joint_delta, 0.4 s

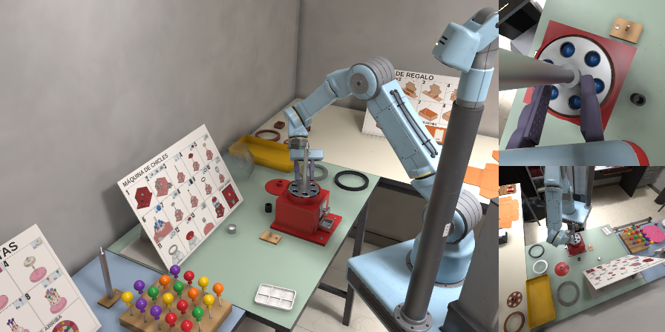R joints -23 39 -5 96 -1 96 -3, 452 228 166, -61 25 -76, 37 93 1, 34. Torso joints 510. Base. Camera -616 843 918, 80 -33 -50, -38 -92 0

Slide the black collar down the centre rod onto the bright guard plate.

R512549551361323649391500 B500500500
